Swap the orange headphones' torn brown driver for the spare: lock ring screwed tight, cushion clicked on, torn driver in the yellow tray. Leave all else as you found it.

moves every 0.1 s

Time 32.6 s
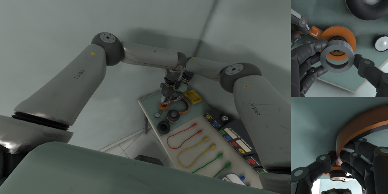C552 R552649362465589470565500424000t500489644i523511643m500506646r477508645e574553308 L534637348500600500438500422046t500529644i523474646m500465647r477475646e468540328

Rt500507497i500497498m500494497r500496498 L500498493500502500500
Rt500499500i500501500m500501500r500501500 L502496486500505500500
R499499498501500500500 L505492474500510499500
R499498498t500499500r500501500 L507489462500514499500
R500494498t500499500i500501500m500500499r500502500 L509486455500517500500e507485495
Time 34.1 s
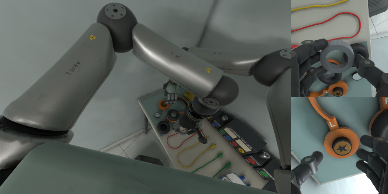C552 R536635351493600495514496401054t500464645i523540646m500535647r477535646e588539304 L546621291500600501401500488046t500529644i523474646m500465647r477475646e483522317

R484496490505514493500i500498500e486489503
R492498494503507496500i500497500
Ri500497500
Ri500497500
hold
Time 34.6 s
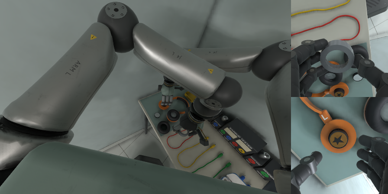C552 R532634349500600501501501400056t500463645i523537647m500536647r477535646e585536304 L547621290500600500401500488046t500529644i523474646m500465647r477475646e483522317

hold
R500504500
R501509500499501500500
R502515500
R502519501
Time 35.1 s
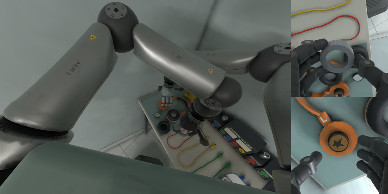C552 R533638349500600499500499400056t500463645i523536647m500536647r477535646e585538305 L547621290500600500401500488046t500529644i523474646m500465647r477475646e483522317

R502519500
R501516499t500501500i500499500m500499500r500499500
R499512499t500504500i500495500m500495500r500496500
R499507499t500508500i500492500m500492500r500492500
R499503499t500511500i500490500m500489500r500490500
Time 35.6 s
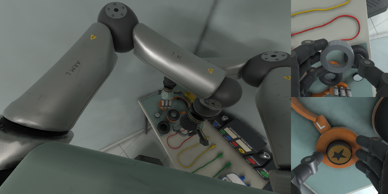C552 R533646349500600499500499400049t500466645i523532647m500532647r477532647e584543306 L547621290500600500401500488046t500529644i523474646m500465647r477475646e483522317

Rt500512500i500489500m500489500r500489500
Rt500511500i500489500m500489500r500489500
Rt500503499i500500499m500498499r500501500
Rt500503498i500502499m500497498r500503499
hold
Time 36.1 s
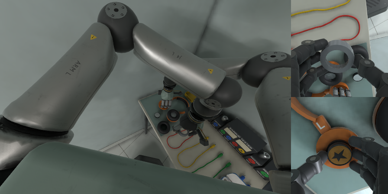C552 R533646349500600500500500400037t500472645i523524646m500527647r477524646e584543306 L547621290500600500401500488046t500529644i523474646m500465647r477475646e483522317

Rt500508499i500496500m500492499r500496500
R499497499t500508499
R499493499r500496500
R500485499m500491498
R500476499t500507498m500490497r500499499
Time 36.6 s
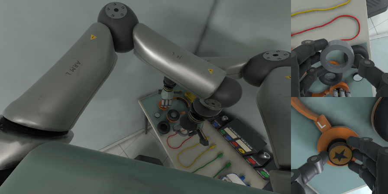C552 R533643349500600499500499400035t500474645i523520646m500527648r477520646e585542305 L547621290500600500401500488046t500529644i523474646m500465647r477475646e483522317

R499475500t500508498i500499499m500489497r500498499
R499480499
R499488499t500509497i500498499m500489497
hold
Rt500511497i500498500m500487497r500498500
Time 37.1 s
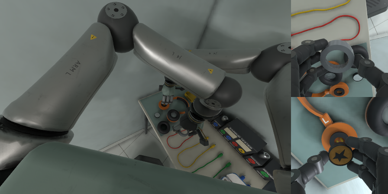C552 R534635349500600500500500400035t500475645i523518645m500527647r477519645e586537304 L547621290500600500401500488046t500529644i523474646m500465647r477475646e483522317

hold
Rt500512496i500497499m500485496
R503499500500505500500
R509499502500513500500
R519499505500524500500
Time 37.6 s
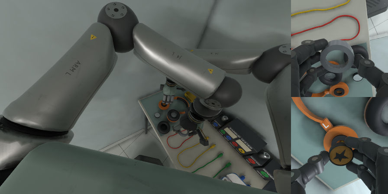C552 R536635350500600500487500401034t500476644i523517645m500528648r477517645e587538304 L547621290500600500401500488046t500529644i523474646m500465647r477475646e483522317

R528499508500536500500e512497495
R534499510500543500500e513495494
R536498510500546500500
R537499510500548500500e515504494
R537499510500549499500e511502495
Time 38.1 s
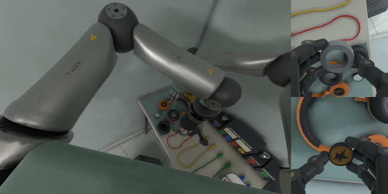C552 R556635356499600500417499444034t500476644i523517645m500528648r477517645e596538300 L547621290500600500401500488046t500529644i523474646m500465647r477475646e483522317

R536499510500548499500e511505495
R536499510500548500500e510503495
R537499511500548500500e508503496
R537498510500548499500e506508498 Lm500530491r500514497
R537499510500548499500e503504499
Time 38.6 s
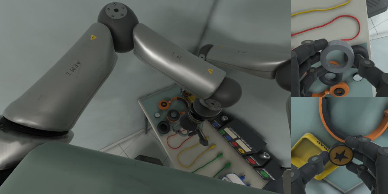C552 R574635362500600499403500523034t500476644i523517645m500528648r477517645e602540297 L547621290500600500401500488046t500529644i523474646m500465647r477475646e483522317

R536499510500547500500e501503500
R535498510500546500500e500507501
R532499508500543499500t500511497i500499500m500483495r500499499e499510502
R525499506500534499500e496504503
R516499504501522499500e495500503
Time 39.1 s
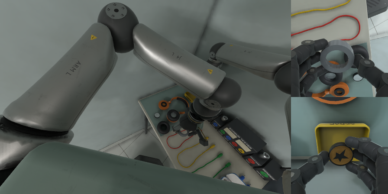C552 R593635367500600499452501588034t500476645i523517645m500527647r477516644e602542297 L546621290500600500401500488046t500529644i523474646m500465647r477475646e483522317

R507498502501511499500
hold
R499498499500501500500
R499499499
hold
hold
